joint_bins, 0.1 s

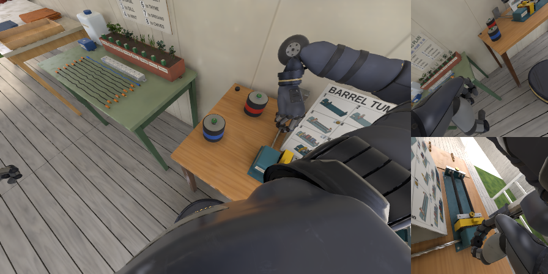R joints -6 90 6 121 118 -115 -128, 262 -402 1017, 0 0 -100, -97 25 0, 22, tips 15 26 124, 23 63 126, 6 63 125, -10 43 56, -22 42 51. L joints 76 98 -73 112 121 -67 -51, 390 401 1040, 0 0 -100, -50 86 0, 21, tips 17 -22 106, 17 -73 107, 6 -43 74, -10 -40 66, -22 -39 59. Torso joints 711. Base. Camera 112 -29 1408, 47 -22 -85, -43 -90 0

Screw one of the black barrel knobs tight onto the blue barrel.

128 128 128 128 128 128 128 19 127 128 128 128 128 128 128 127 127 128 128 128 128 128 128 128 128 128 128 128 128 128 57 128 128 128 128 128 128 128 128 128 128 128 128 128 128 128 128 128 128 128
